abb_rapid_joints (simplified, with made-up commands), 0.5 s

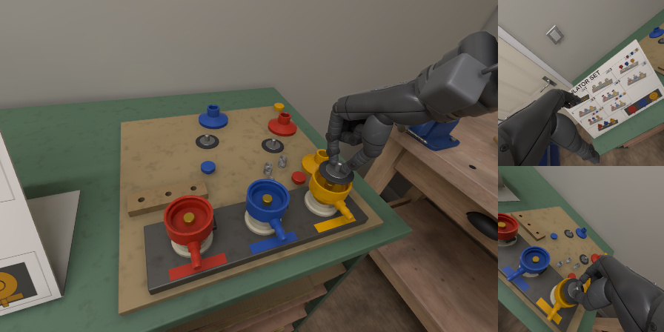R joints 146 79 -89 132 -81 88 -136, 387 -273 129, 1 0 -100, 98 20 1, 1, tips 15 35 124, 16 56 126, 7 45 63, -10 42 56, -22 42 51. L joints 36 123 30 93 122 -99 19, 328 401 333, 0 0 -100, -100 0 0, 96, tips 15 12 123, 21 -106 124, 4 -106 125, -13 -107 122, -28 -104 102. Torso joints 131. Base. Head -22 30. Camera 201 -33 346, 66 -32 -68, -36 -93 9
T_ROB_R: MoveAbsJ [146.3,78.6,-89.2,132.1,-81.2,88.0,-135.8], v10, fine, tool0;
T_ROB_R: g_MoveTo 0.6;
T_ROB_R: Set_thumb [15.1,35.0,124.1];
T_ROB_R: Set_index [16.0,55.8,125.7];
T_ROB_R: Set_middle [6.6,45.3,62.7];
T_ROB_R: Set_ring [-10.5,41.9,56.0];
T_ROB_R: Set_little [-21.9,41.7,51.0];
T_ROB_L: MoveAbsJ [36.3,122.6,29.8,93.1,122.4,-98.7,18.5], v10, fine, tool0;
T_ROB_L: g_MoveTo 96.0;
T_ROB_L: Set_thumb [15.0,12.0,123.1];
T_ROB_L: Set_index [21.1,-105.6,124.2];
T_ROB_L: Set_middle [4.0,-106.2,125.3];
T_ROB_L: Set_ring [-12.6,-106.9,121.5];
T_ROB_L: Set_little [-28.2,-104.4,102.2];
Set_torso [130.5];
Set_base [0.0,0.0,0.0];
Set_head [-21.7,29.5];

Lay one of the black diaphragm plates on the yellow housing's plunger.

T_ROB_R: MoveAbsJ [145.0,79.3,-89.6,133.4,-82.1,87.0,-135.3], v20, fine, tool0;
T_ROB_R: g_MoveTo 0.0;
T_ROB_R: Set_thumb [15.9,44.1,121.3];
T_ROB_R: Set_index [17.1,46.7,122.7];
T_ROB_R: Set_middle [6.6,45.3,62.6];
T_ROB_R: Set_ring [-10.7,42.2,55.7];
T_ROB_R: Set_little [-21.5,41.7,50.9];
Set_base [0.0,-0.1,0.0];
Set_head [-21.6,29.6];
